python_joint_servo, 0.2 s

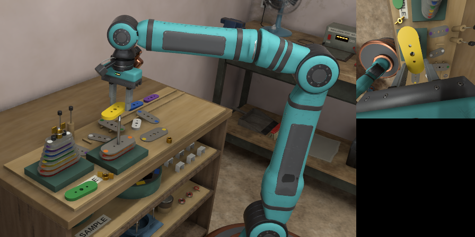R joints -39 -7 97 0 89 113, 473 330 194, 0 0 -100, 96 28 0, 41. Camera -362 1136 772, 53 -71 -47, -76 -64 10
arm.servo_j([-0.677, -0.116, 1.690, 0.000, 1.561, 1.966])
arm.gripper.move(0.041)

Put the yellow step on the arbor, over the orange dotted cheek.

arm.servo_j([-0.665, -0.139, 1.719, 0.000, 1.565, 2.111])
arm.gripper.move(0.032)
